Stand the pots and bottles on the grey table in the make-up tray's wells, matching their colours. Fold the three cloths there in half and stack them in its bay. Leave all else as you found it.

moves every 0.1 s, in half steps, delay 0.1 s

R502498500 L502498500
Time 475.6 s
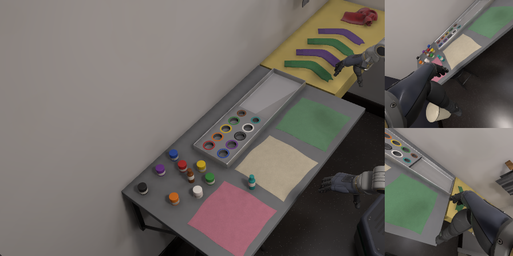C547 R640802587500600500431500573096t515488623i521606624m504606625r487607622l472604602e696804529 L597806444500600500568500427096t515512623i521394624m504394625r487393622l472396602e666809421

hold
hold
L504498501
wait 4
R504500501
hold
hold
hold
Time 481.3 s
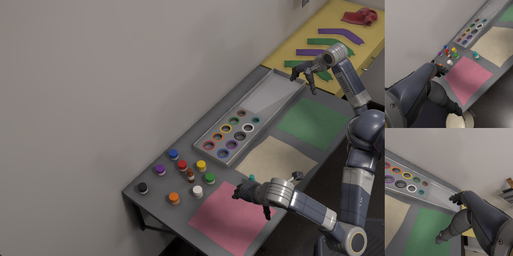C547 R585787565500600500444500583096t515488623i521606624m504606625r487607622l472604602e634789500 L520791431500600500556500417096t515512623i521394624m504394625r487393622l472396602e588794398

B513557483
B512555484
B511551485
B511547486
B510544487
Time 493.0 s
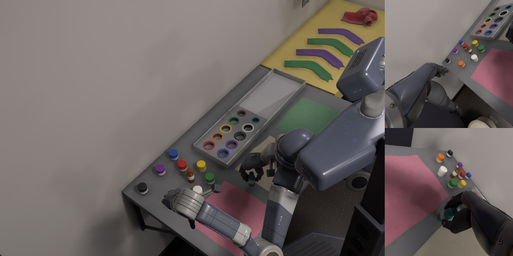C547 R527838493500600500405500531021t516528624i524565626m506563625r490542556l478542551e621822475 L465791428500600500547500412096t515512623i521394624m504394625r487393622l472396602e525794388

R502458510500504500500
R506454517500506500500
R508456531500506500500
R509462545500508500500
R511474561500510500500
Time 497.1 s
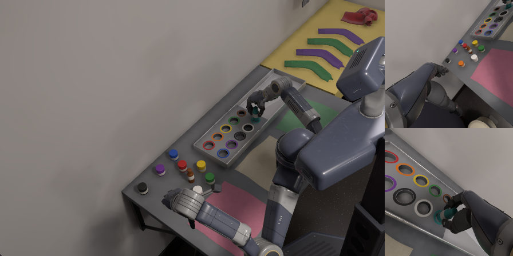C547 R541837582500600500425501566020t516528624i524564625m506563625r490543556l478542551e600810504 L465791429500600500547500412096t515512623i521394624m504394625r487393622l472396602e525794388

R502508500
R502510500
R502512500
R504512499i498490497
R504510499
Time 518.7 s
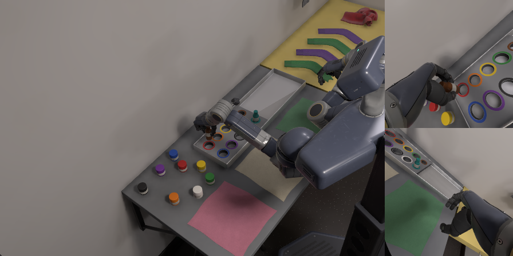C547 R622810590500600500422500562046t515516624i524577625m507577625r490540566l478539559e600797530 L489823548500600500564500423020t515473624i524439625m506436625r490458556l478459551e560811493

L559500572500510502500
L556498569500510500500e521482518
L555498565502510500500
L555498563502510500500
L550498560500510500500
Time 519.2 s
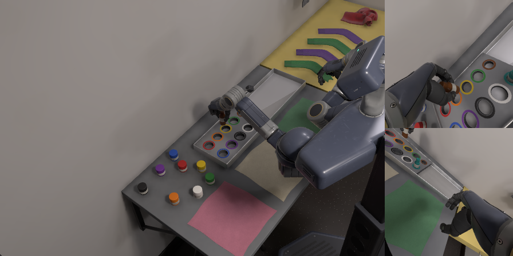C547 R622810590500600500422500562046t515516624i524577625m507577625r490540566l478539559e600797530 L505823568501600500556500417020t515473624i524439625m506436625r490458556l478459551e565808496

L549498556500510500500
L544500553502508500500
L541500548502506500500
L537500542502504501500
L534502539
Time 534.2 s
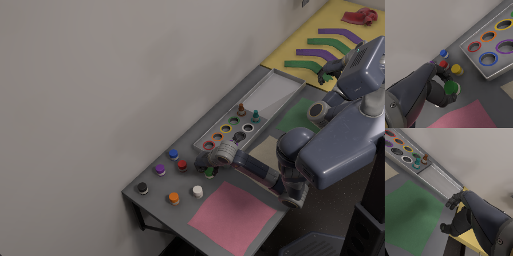C547 R622809590500600500422500562046t515516624i524577625m507577625r490540566l478539559e600797530 L485833503500600500575500434031t515478624i524431625m506431625r490457556l478458551e562827462

L515460537500506500500
L522476556500506500500
L529492569500506500500
L531498577500508500500
L533500583500508500500
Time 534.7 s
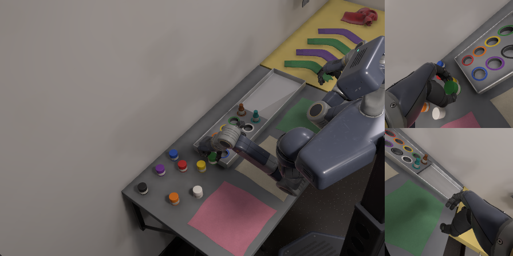C547 R622810590500600500422500562046t515516624i524577625m507577625r490540566l478539559e600797530 L491827517500600499571499430031t515478624i524431625m506431625r490457556l478458551e562823474

L536500586500508500500
L537500590502508500500
L537500592502508500500e517478535
L535500590500510502500
L537500590500510502500
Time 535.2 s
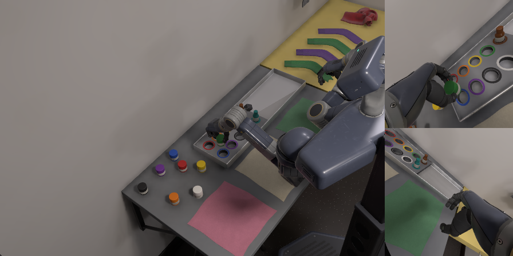C547 R622809590500600500422500562046t515516624i524577625m507577625r490540566l478539559e600797530 L500827542501600499565499424031t515478624i524431625m506431625r490457556l478458551e566818482

L536500586502508500500
L533498585502508500500
L532498579502508500500
L528500573502506500500
L526500566502506500500
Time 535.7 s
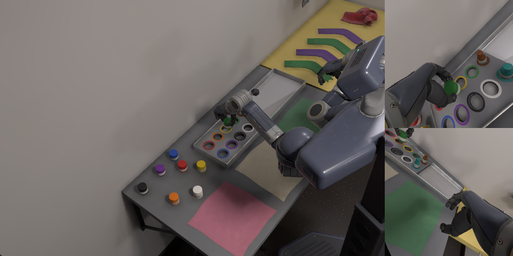C547 R622810590500600500422500562046t515516624i524577625m507577625r490540566l478539559e600797530 L509827566501600499559499419031t515478624i524431625m506431625r490457556l478458551e568812491

L525498558
L521502551
L517508543
L514516532
L509522520
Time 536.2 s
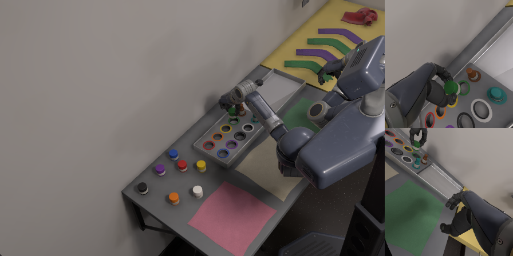C547 R622810590500600500422500562046t515516624i524577625m507577625r490540566l478539559e600797530 L515829581501600500557499418031t515478624i524431625m506431625r490457556l478458551e567806497

L504524509e504500501
L502522501
L502518500
L501516498
L500510498
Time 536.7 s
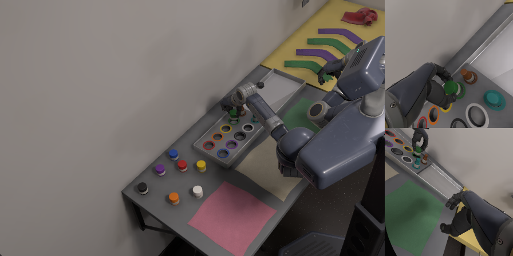C547 R622809590500600500422500562046t515516624i524577625m507577625r490540566l478539559e600797530 L516835584501600500557499418031t515478624i524431625m506431625r490457556l478458551e568806497

hold
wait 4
L499498496
hold
hold
hold
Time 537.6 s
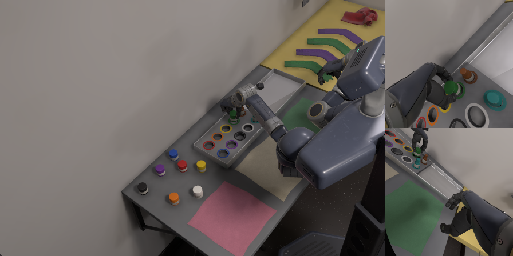C547 R622810590500600500422500562046t515516624i524577625m507577625r490540566l478539559e600797530 L516836583501600500557499418031t515478624i524431625m506431625r490457556l478458551e568806497

L500502498500502502500
L499504496
L499504496500502502500
L500504498
L501506498
L501508498
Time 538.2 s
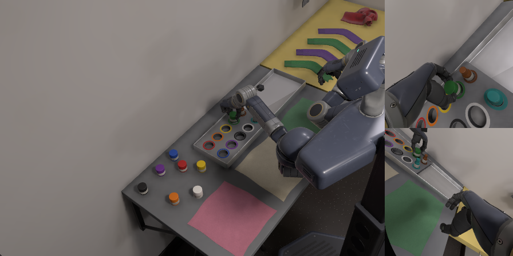C547 R622810590500600500422500562046t515516624i524577625m507577625r490540566l478539559e600797530 L516838583500600500556500417031t515478624i524431625m506431625r490457556l478458551e567807496

L500510498
L500510498
L500510498
L501512498
L501512496
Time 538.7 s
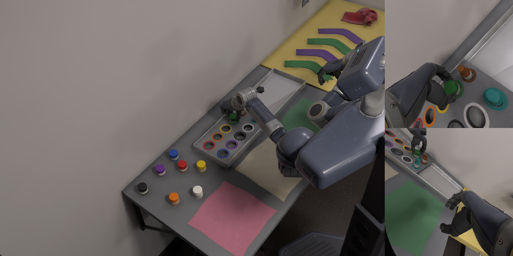C547 R622810590500600500422500562046t515516624i524577625m507577625r490540566l478539559e600797530 L516841583500600500556500417031t515478624i524431625m506431625r490457556l478458551e567808495

L501512498
L500510498
L500508498
L500504498
Lt500486497i499507499
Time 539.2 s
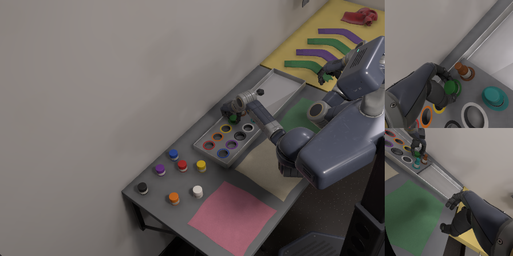C547 R622810590500600500422500562046t515516624i524577625m507577625r490540566l478539559e600797530 L516844583500600500556501417031t516478624i524431625m506431625r490457556l478458551e567809494

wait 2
Lt500493499i500504499m500503499
Lt501500500i500500499m500501500
Lt500502500i500498500m500498500
Lt500502500i500497500m500497500
Lt500503500i500496500m500496500
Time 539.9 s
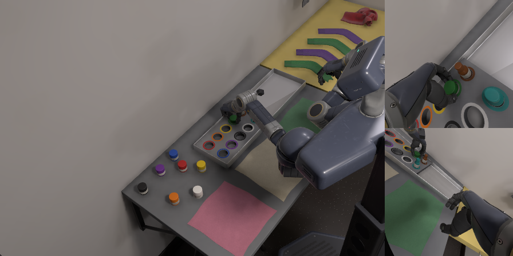C547 R622810590500600500422500562046t515516624i524577625m507577625r490540566l478539559e600797530 L516844583500600500556500417035t516480624i524430625m506430625r490457556l478458551e567809494

Lt500507500i500491500m500491500r500501502l500501501
Lt500509500i500489500m500492500r501504504l501502505
Lt500509500m500494500r500501505l500501503
Lt500504500i500494500r500501503l501502505
Lt500499500r500499505l501501504
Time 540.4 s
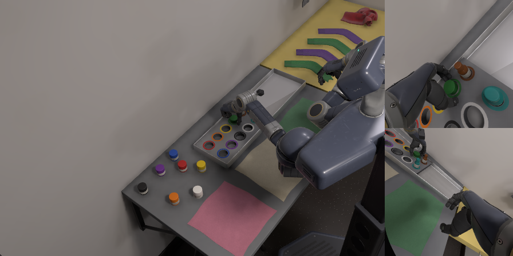C547 R622809590500600500422500562046t515516624i524577625m507577625r490540566l478539559e600797530 L516844583500600500556500417054t515489624i524419625m506421625r490459560l478460555e567809494

Li499500500m500499500
Li500502500
Li500503500m500498500r500500502l500500501
Ll500500501
Li500502500m500499500r500501501
L501494498m500501500r500501501
L501486498m500501500
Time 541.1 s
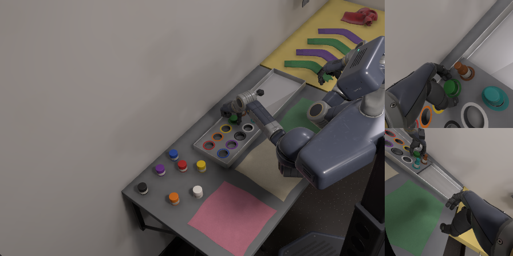C547 R622810590500600500422500562046t515516624i524577625m507577625r490540566l478539559e600797530 L516844583500600500556500417053t515488624i524419625m506419625r490459565l479461559e567809494

L500478498
L500476498
L500476498
L500472498
L498466492t500502500i500496500m500497500
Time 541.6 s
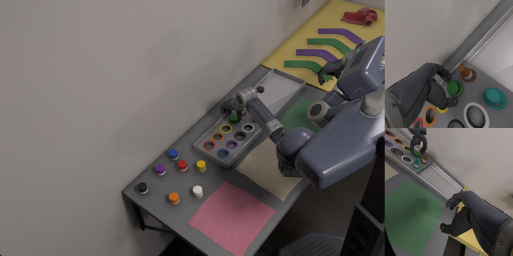C547 R622810590500600500422500562046t515516624i524577625m507577625r490540566l478539559e600797530 L516839583500600500556500417052t515487624i524420625m506420625r490460566l479461559e567808495

L494462485
L489466472i500497500
L481474457
L476484444500496500500
L472492435500492500500e503516481
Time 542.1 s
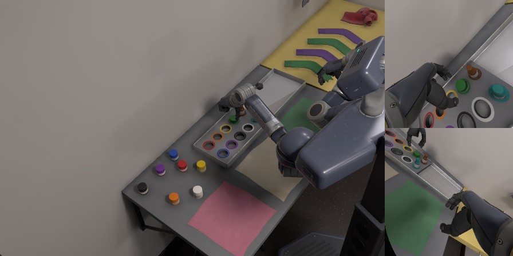C547 R622810590500600500422500562046t515516624i524577625m507577625r490540566l478539559e600797530 L514831579499600500556501417057t515489624i524417625m506417625r490460566l479461559e567808495

L468498428500492498500
L464500420498490499500
L462500415498488500500
L461498411500488500500
L459500407500488500500
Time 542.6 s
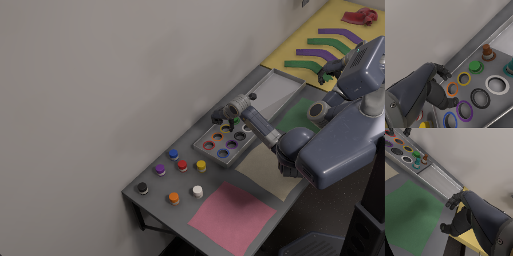C547 R622810590500600500422500562046t515516624i524577625m507577625r490540566l478539559e600797530 L504830558500600500563500423057t515489624i524417625m506417625r490460566l479461559e567815487

L458500405500488500500
L458498403498488499500e492516475
L458498403498488499500e491512480
L458498403500488500500e486512479
L458500405500488500500
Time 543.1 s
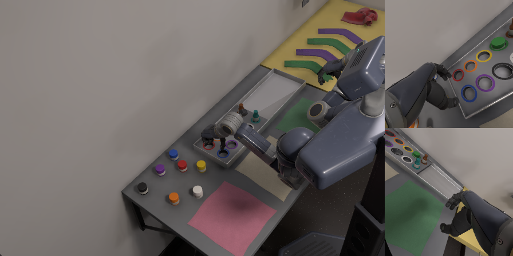C547 R622809590500600500422500562046t515516624i524577625m507577625r490540566l478539559e600797530 L492830532500600500572500431057t515489624i524417625m506417625r490460566l479461559e564820478

L461500409498488499500
L462498415498488499500
L466498420500488500500
L469500425500490500500
L473500432500494500500
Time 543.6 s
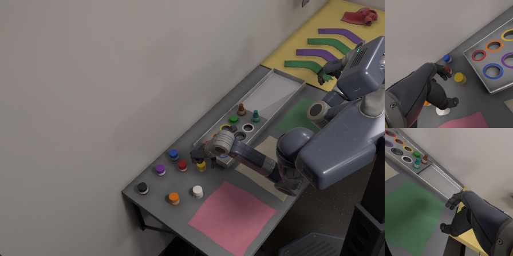C547 R622809590500600500422500562046t515516624i524577625m507577625r490540566l478539559e600797530 L481830508500600500580500439057t515489624i524417625m506417625r490460566l479461559e560823473

L473498439500496500500
L476500446
L481504455
L485510463
L491516471e501502494
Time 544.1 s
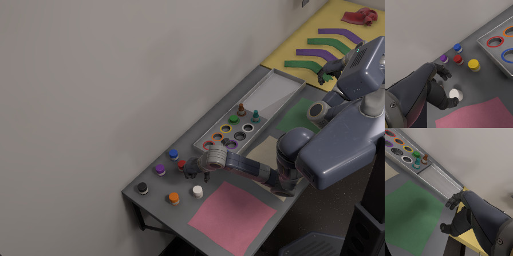C547 R622809590500600500422500562046t515516624i524577625m507577625r490540566l478539559e600797530 L474830492501600500581499442057t515489624i524417625m506417625r490460566l479461559e555824473

L495520481
L498520490
L499518494
L501516498
L501512498
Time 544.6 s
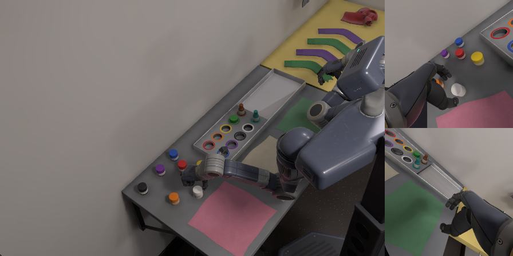C547 R622809590500600500422500562046t515516624i524577625m507577625r490540566l478539559e600797530 L472835487501600500581499442057t515489624i524417625m506417625r490460566l479461559e556825469

hold
L502500500
L502500500
hold
L501502498
L502504500
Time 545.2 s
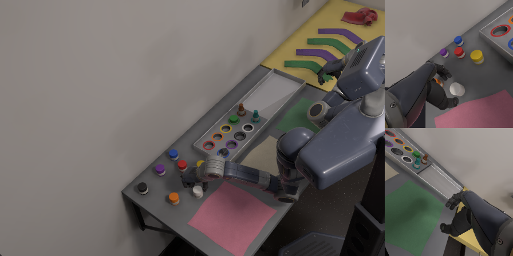C547 R622809590500600500422500562046t515516624i524577625m507577625r490540566l478539559e600797530 L472837487501600500581499442057t515489624i524417625m506417625r490460566l479461559e557825468

L502512500
L500520500500500502500
L500524500
L502526500
L501522498
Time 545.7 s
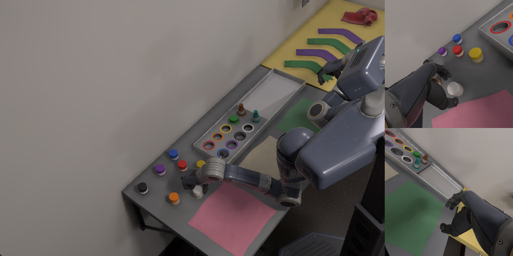C547 R622809590500600500422500562046t515516624i524577625m507577625r490540566l478539559e600797530 L472841488500600500581500442057t515489624i524417625m506417625r490460566l479461559e558827463

L502514500
L502506500
hold
L501500498
Lt500495500i500504500m500504500
Lt500494500i500505500m500505500
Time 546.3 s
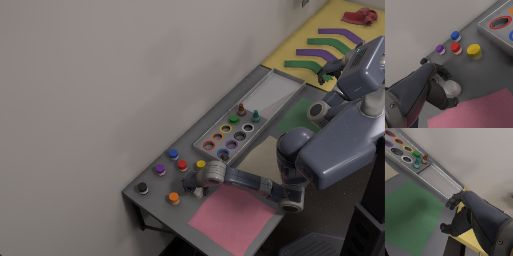C547 R622809590500600500422500562046t515516624i524577625m507577625r490540566l478539559e600797530 L472845488500600500581500442057t515489624i524417625m506417625r490460566l479461559e560828459

Li500505500
Lt500496500i500505500m500505500
Lt500496500i500505500m500505500
Li500505500
Lt499496500i500505500m500505500
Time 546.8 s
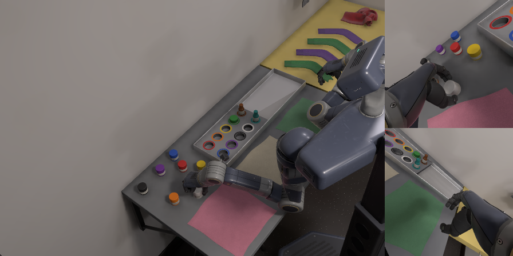C547 R622809590500600500422500562046t515516624i524577625m507577625r490540566l478539559e600797530 L472845488500600500581500442043t516482624i524424625m506424625r490460566l479461559e560828459

Lt499496500i500505500m500505500
Lt500496500i500505500
Lt500496500i500505500m500505500
Lt500498500i500501500m500501500
Lt501492498i500503499m500503499r500500499l500500499
Lt501486497i499505498m500505498r500500497l501500497
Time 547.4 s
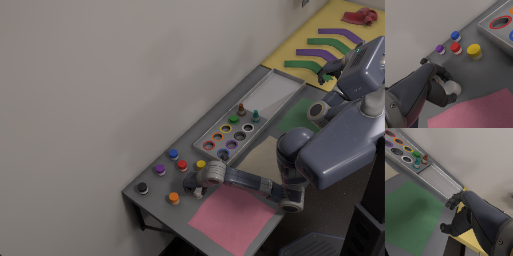C547 R622809590500600500422500562046t515516624i524577625m507577625r490540566l478539559e600797530 L472845488500600500581500442033t515479625i524431626m506430626r490460566l479461559e560828459

Lt501485497i499507498m500506498
Li499508498m500507498r500500497
Lt501486497r500500497l500500498
Ll500500498
Lr500500497l500500498
Lr500500497l501499498
hold
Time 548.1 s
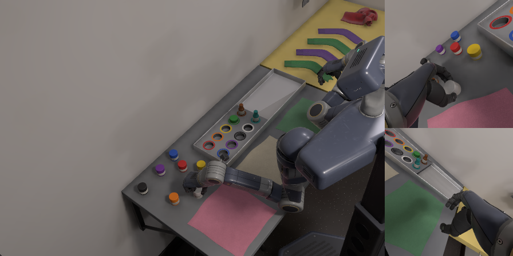C547 R622809590500600500422500562046t515516624i524577625m507577625r490540566l478539559e600797530 L472845488500600500581500442031t515477624i524431625m506430625r490460561l479461555e560828459

Lr500499497l500499498
L502500500
hold
Lr499499499l500499499
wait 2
L502492500r500498499
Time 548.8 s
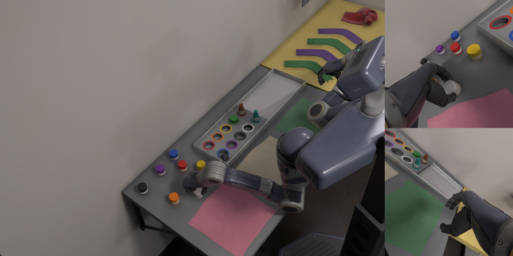C547 R622809590500600500422500562046t515516624i524577625m507577625r490540566l478539559e600797530 L472845488500600500581500442031t515477624i524431625m506430625r490459557l478459552e560828459

L502486500
L502480500
L502478500
L502474500
L501470498
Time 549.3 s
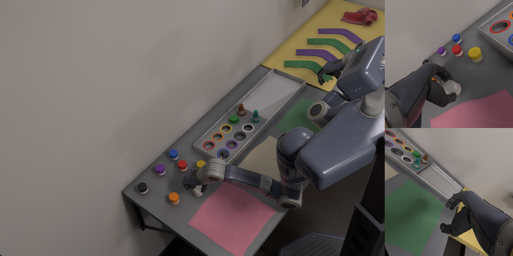C547 R622809590500600500422500562046t515516624i524577625m507577625r490540566l478539559e600797530 L472841488500600500581500442031t515477624i524431625m507430625r490457556l478458551e559827462

L501464498
L502458500e484486543
L506454507500502500500e482484546
L512454516500504500500e485486539
L524466531500506500500e501492520
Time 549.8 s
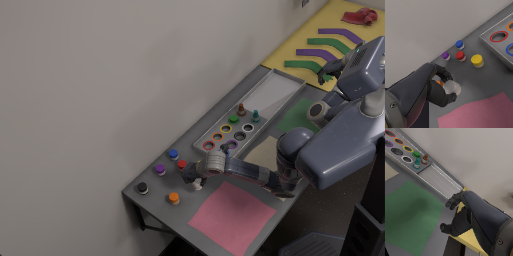C547 R621810590500600500422500562046t515516624i524577625m507577625r490540566l478539559e600797530 L473830489500600500581500441031t515477624i524431625m507430625r490457556l478458551e555824472

L536480547500508500500e516498504
L545490557500508500500e525504494
L549496564500508500500e528506489
L550500570500510500500e528504489
L554502575502510500500e527502491
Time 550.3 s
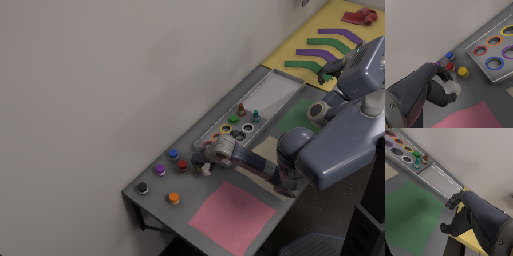C547 R622809590500600500422500562046t515516624i524577625m507577625r490540566l478539559e600797530 L484827504499600500576500435031t515477624i524431625m507430625r490457556l478458551e559824473

L558500576502510500500e526500496
L558500578500512500500
L559500580500512500500
L559500582500510500500
L559500582502510500500
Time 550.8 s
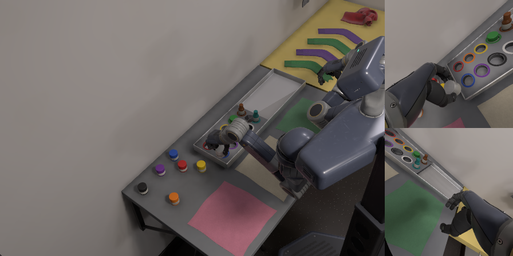C547 R622809590500600500422500562046t515516624i524577625m507577625r490540566l478539559e600797530 L500827526500600500569500428031t515477624i524431625m507430625r490457556l478458551e566824471

L559500580502512500500
L556498577500512500500
L555500573500510500500e521482528
L552500570502510500500
L549500566502510500500
